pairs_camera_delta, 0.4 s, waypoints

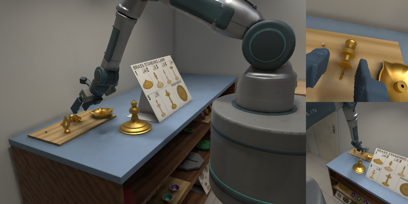R -319 24 1129, -55 51 66, 65 -25 72, 42. Base. Camera 439, -3 -95 -30

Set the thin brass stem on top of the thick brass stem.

position x=-44 y=+43 z=+51 rotation rx=+0.0 ry=+0.2 rz=-0.4 | base forward=+0 left=+0 turn_left=+0.0
